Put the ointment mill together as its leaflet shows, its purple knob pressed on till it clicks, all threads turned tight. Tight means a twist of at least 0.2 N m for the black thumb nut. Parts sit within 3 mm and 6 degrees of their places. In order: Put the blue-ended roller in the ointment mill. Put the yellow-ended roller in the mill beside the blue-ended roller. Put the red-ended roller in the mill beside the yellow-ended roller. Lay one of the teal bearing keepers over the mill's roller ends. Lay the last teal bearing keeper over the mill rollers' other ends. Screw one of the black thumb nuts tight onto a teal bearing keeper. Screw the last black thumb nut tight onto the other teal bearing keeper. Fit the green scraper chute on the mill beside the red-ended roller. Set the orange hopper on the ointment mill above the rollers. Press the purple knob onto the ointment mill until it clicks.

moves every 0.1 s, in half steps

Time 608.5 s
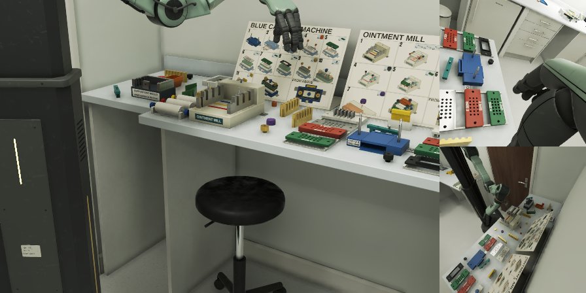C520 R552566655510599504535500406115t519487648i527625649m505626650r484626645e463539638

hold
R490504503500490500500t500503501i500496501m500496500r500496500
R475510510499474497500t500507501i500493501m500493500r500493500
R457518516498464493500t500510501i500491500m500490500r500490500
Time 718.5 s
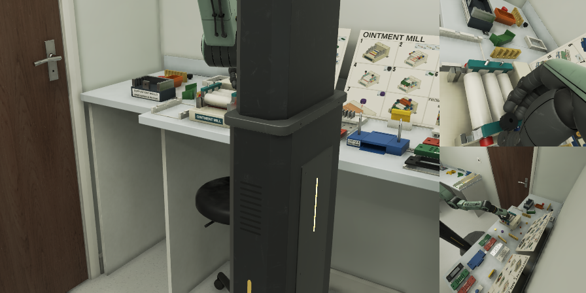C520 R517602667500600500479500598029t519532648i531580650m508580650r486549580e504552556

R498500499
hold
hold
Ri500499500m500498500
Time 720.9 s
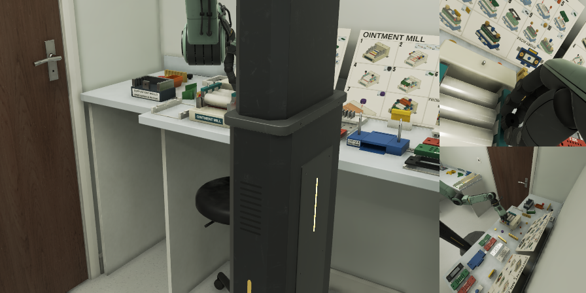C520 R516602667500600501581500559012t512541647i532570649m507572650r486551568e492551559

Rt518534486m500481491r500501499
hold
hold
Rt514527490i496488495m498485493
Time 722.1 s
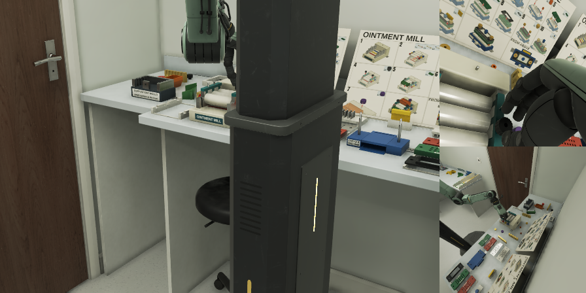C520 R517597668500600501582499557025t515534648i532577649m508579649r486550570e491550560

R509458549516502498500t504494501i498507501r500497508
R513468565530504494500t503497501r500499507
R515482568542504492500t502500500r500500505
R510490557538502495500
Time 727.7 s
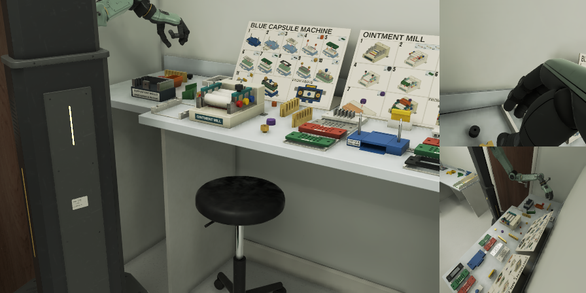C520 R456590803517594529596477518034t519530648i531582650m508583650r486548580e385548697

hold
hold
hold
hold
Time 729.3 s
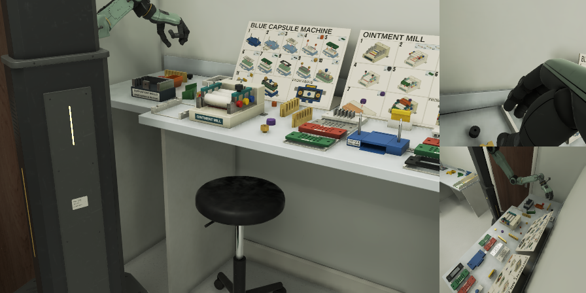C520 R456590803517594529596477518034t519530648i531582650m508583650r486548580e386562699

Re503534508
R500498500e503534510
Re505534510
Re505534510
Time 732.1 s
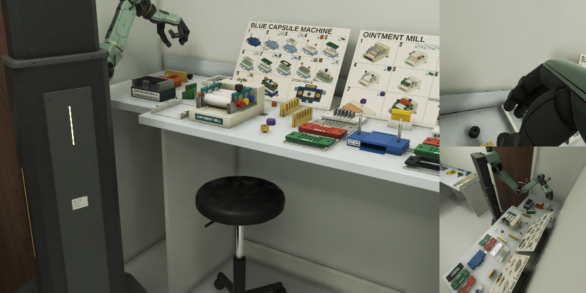C520 R456590803517594529596477518034t519530648i531582650m508583650r486548580e393599716

hold
hold
hold
R513508516497500503500
R529516537492500505500
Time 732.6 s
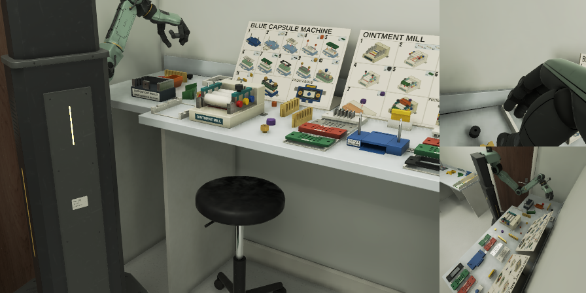C520 R457591804516595528596478518034t519530648i531582650m508583650r486548580e394598717

R538524547486500508500
R538530547484500509500
R532534540483502511500
R526536533483502511500
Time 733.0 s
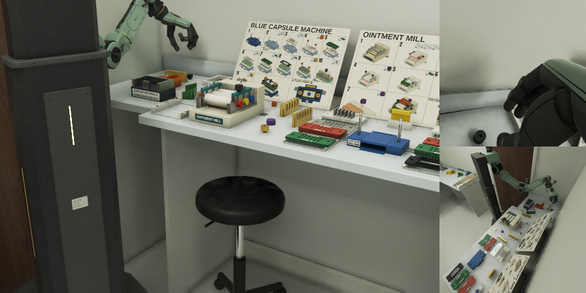C520 R464597814509598516597488519034t519530648i531582650m508583650r486548580e399586725

R523540530484500509500
R518546524484500509500
R514550518486500508500
R508548512489500506500
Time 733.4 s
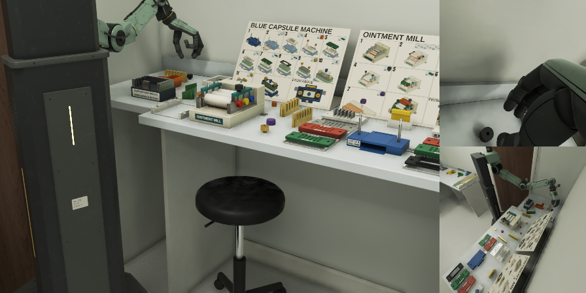C520 R468607819502600504598497520034t519530648i531582650m508583650r486548580e403573730

R504544506492500503500
R501530503497500501500
R500514500
R500502500
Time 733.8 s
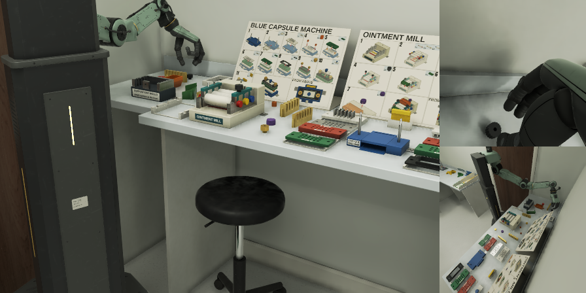C520 R469614819500600500598500520034t519530648i531582650m508583650r486548580e404569732

R500500500500500500500
hold
hold
R500510500
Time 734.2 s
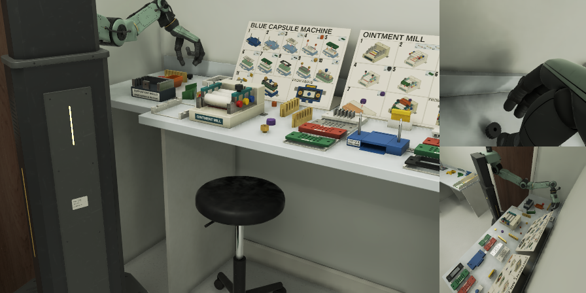C520 R469614819500600500598500520034t519530648i531582650m508583650r486548580e404569732

R499526502
R499540502
R499546502
R500546500
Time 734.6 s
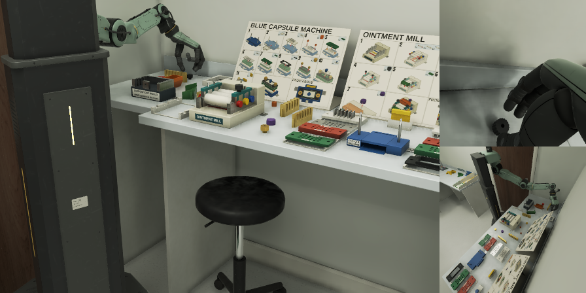C520 R469622820500600500598500520034t519530648i531582650m508583650r486548580e404570731

R499540497
R499526497
hold
hold
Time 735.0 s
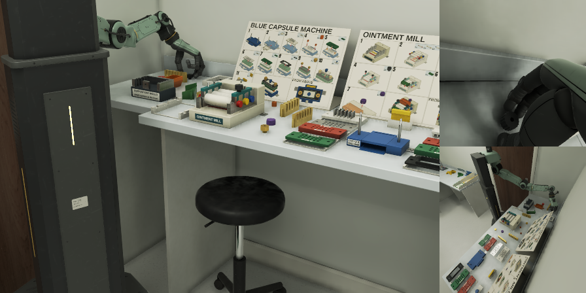C520 R469628819500600500598500520034t519530648i531582650m508583650r486548580e404571731

hold
R500500500
Rt500501500i500497500m500498500
Rt500504500i500494500m500495500
Ri500494500m500495500
Rt500504501i500494500m500495500
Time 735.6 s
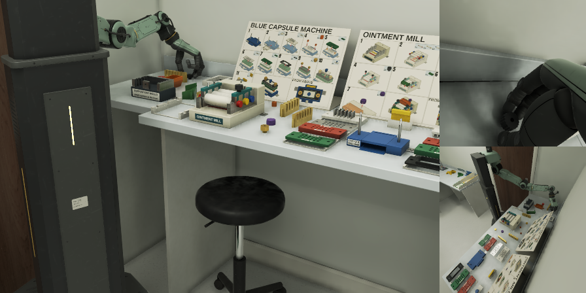C520 R469628819500600500598500520026t519533648i531577650m508579650r486548580e404571731

Rt500503501i500494500m500495500
Rt500504500i500494500m500495500
Rt500506500i500493500m500495500
Rt500502499i500498499m500499499
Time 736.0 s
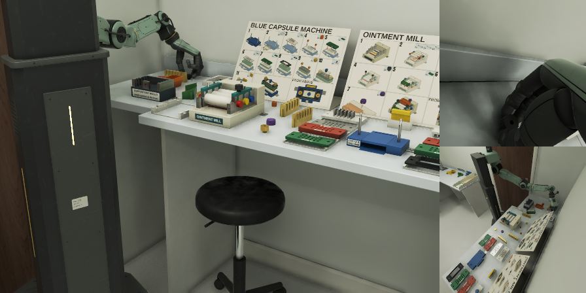C520 R469628819500600500598500520018t519535649i531571651m508574650r486548580e404571731

Rt501508497i499496498m500498498r500500499
Rt502514496i499494498m499495498r500500496
Rt502518495i498492497m499493497
Rt502516496r500500496
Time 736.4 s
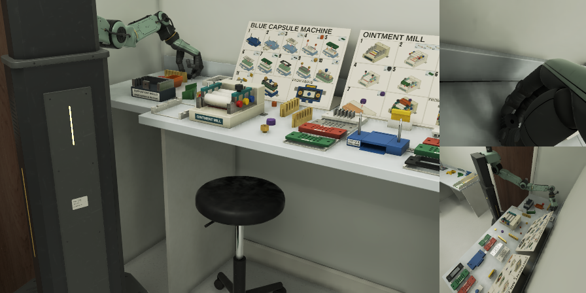C520 R469628819500600500598500520016t519538648i531571650m508574650r486548576e404571731

Ri498491497m500493497r500500497
Rr500500497
Rr500501497
hold
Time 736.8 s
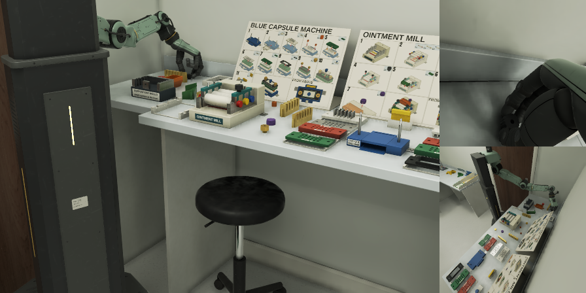C520 R469628819500600500598500520016t519537648i531571650m508573649r486549572e404571731

Rr500501497
hold
R497498501r500501497
hold
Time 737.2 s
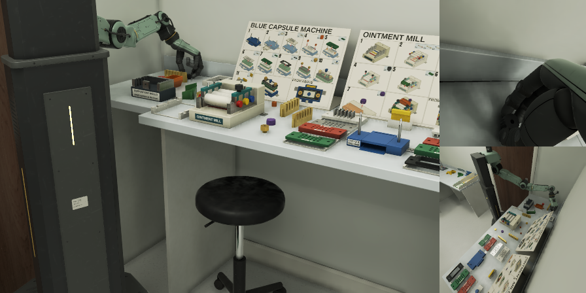C520 R469628820500600500598500520016t519537648i531571650m508573649r486550569e404571731

hold
R501496498r500501499
R501474498
R500450500500498500500
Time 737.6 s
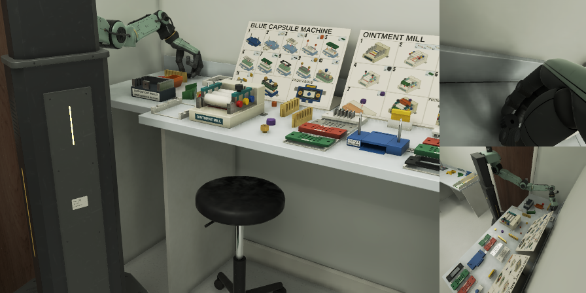C520 R469625819500600500598500520016t519537648i531571650m508573649r486551568e403571731

R496434499503494499500
R491430495508492497500
R488436491510488495500
R485448490511486494500
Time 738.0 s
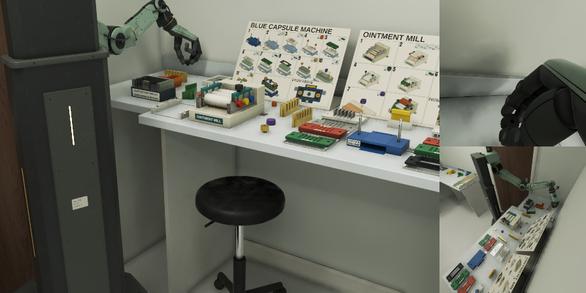C520 R467611819502600505596496526016t519537648i531571650m508573649r486551567e403577728

R484454487512484492500
R476458484513482490500
R469460481513478488500
R463464479513476488500
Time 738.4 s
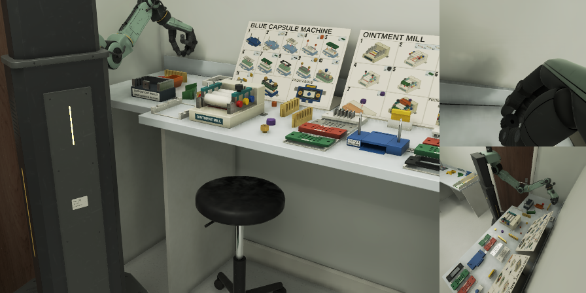C520 R462601816509598516591485538016t519537648i531571650m508573649r486551567e399589722

R457466473513472488500
R443470465509464487500
R432474461505458487500
R417478455500452489500
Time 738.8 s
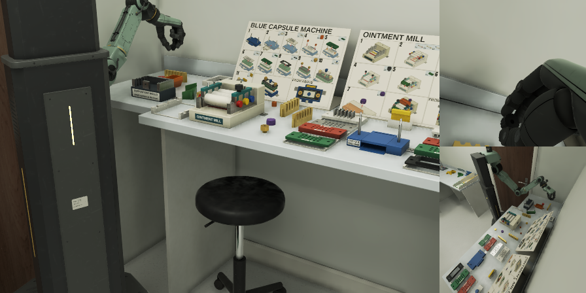C520 R451594809514596526576473559016t519537648i531571650m508573649r486551567e395603713

R405484446493444491500
R396490443490444492500
R394492442492450493500
R403492445496460494500
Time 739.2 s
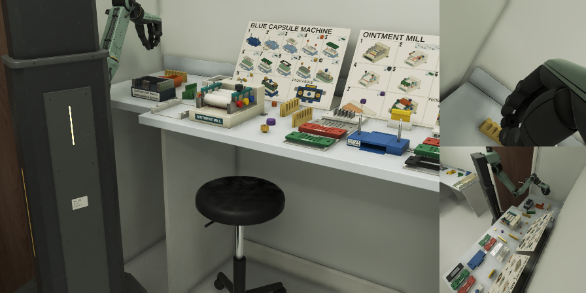C520 R428591797511596527545471584016t519537648i531571650m508573649r486551567e390611704

R423494455498472495500
R449498472499484497500
R476500489
hold
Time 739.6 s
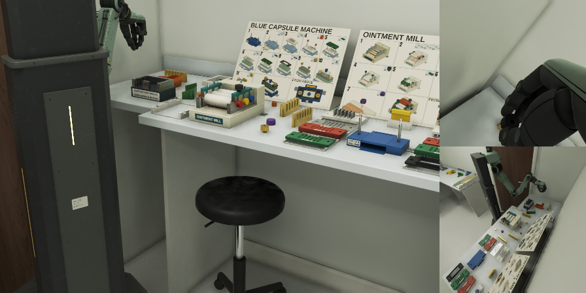C520 R417590790511595528533469589016t519537648i531571650m508573649r486551567e387615701

hold
hold
hold
hold
hold
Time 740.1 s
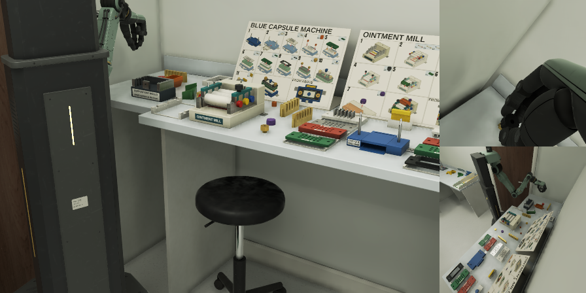C520 R417590790510595528533470590016t519537648i531571650m508573649r486551567e387615701

R500502500
Re497496492
hold
Re494492487
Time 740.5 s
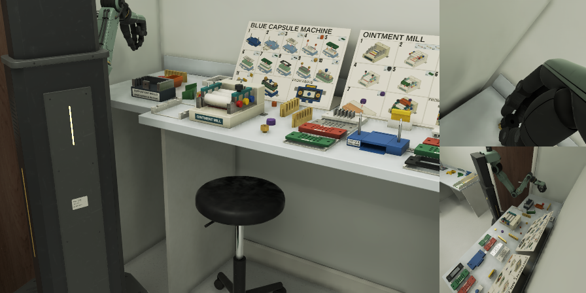C520 R417590790510596528533470590016t519537648i531571650m508573649r486551567e386614700

Re494490483
Re492486482
R500502500e491486479
Rt503515496i498490496m500494498e491484479
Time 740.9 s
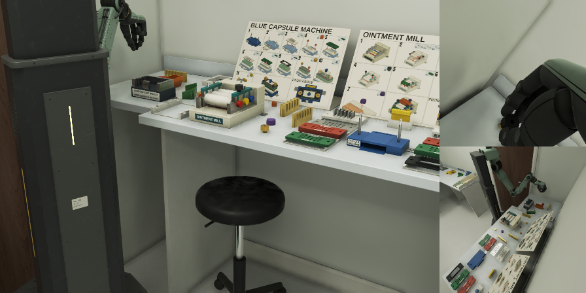C520 R417590791510596528533470590016t519537648i531571650m508573649r486551567e385611696

Re492482477
Re490482475
Re489478474
Re489476472
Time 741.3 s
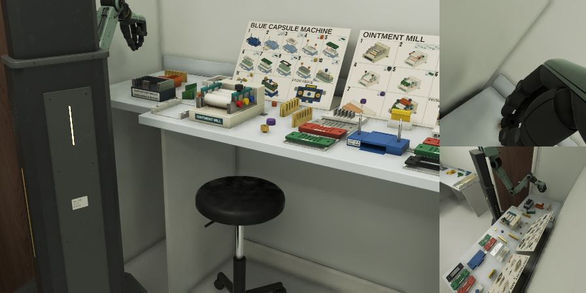C520 R417590791510596528533470590016t519537649i531570650m508573649r486551567e383607691

Re489474472
Re489474472
Re489472474
Re489472474
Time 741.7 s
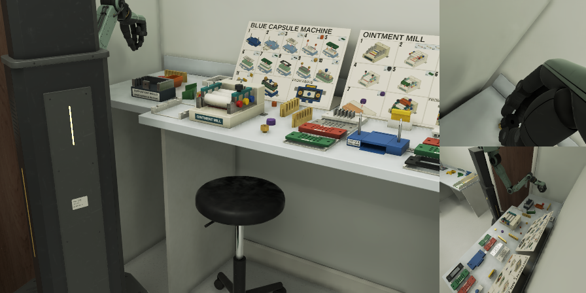C520 R417590791510596528533470590016t519537649i531570650m508573649r486551567e381601686

Re490472475
Re490472477
Re490470477
Re490468477
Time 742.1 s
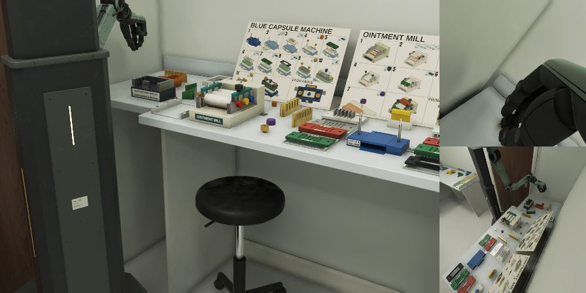C520 R417590791510596528533470590016t519537649i531570650m508573649r486551567e379594681

Re492468477
Re491468479
Re491468479
Re493466480
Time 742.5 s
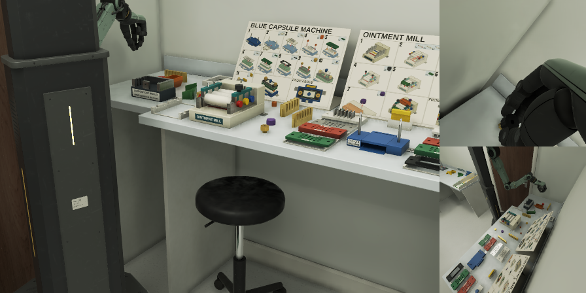C520 R417590791510596528533470590016t519537649i531570650m508573649r486551567e377586677

Re493466480
Re492466482
Re493468484
Re494474487
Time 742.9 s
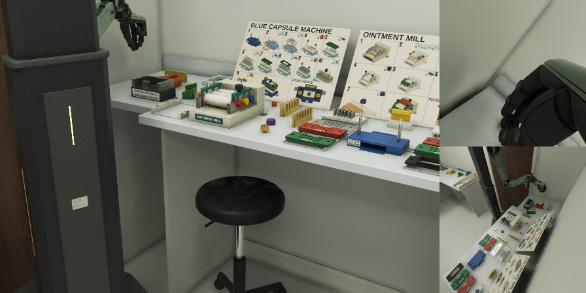C520 R417590790510596528533470590016t519537649i531570650m508573649r486551567e375579673

R500498500e495480490
Re497482492
hold
Re498488495
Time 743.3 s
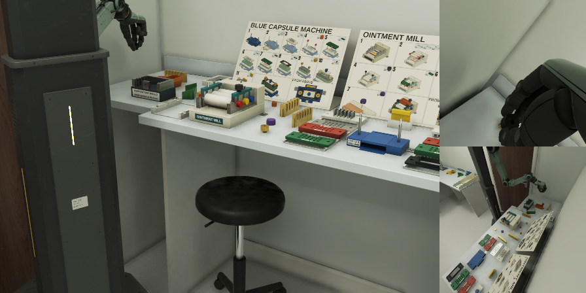C520 R417590791510596528533470590016t519537649i531570650m508573649r486551567e375575672

hold
hold
hold
hold
B499500499
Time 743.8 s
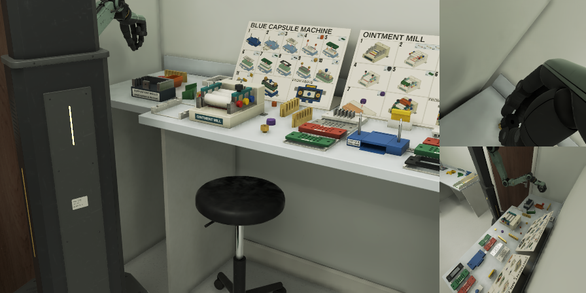C520 R417590791510595528533470590016t519537649i531570650m508573649r486551567e375574671

B494500495
B486500486
R501496496 B476501476
R505496493 B466501466
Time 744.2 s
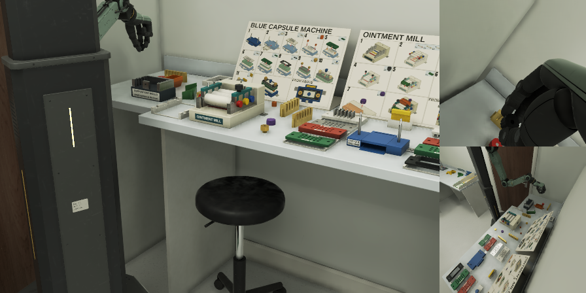C520 R426590784512596527536471588016t519537649i531571650m508573649r486551567e379574666

R507496494502500501500 B458501460
B452502454
B447503447
B443503444
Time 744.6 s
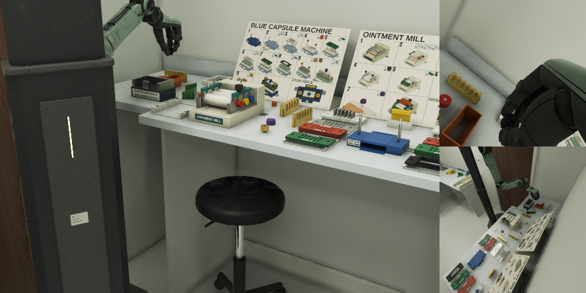C520 R459590757515595526549470582016t519537649i531571650m508573649r486551567e395574648

R501498496 B441503444
R501498496 B441503443
B442503443
B445503446
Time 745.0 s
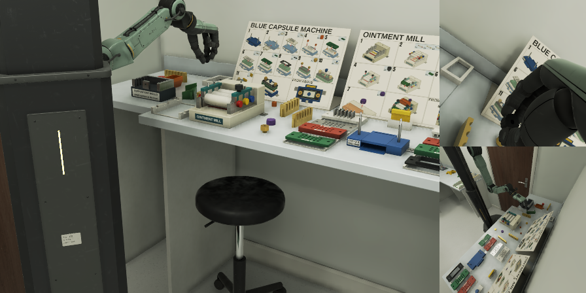C520 R493590718519595523562470572016t519537649i531571650m508573649r486551567e411574621

B449503450
B455502457
R497500503 B462502465
B470501472
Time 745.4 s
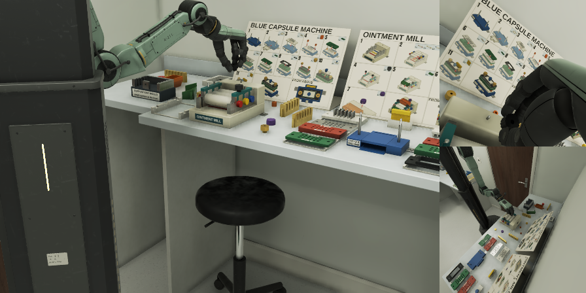C520 R514590683522595520572470563016t519537649i531570650m508573649r486551567e420574599

B479501480
B489501490
R498500506
hold
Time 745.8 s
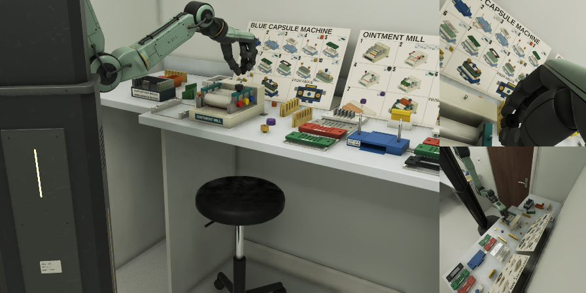C520 R519590673523595519574470560016t519537649i531570650m508573649r486551567e422574592

hold
R500500500
hold
hold
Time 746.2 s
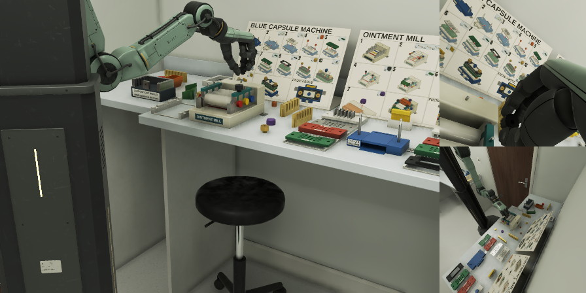C520 R519590674523595519574470560016t519537649i531570650m508573649r486551567e422574592

hold
hold
R479502509493486502500
R457504518486470503500
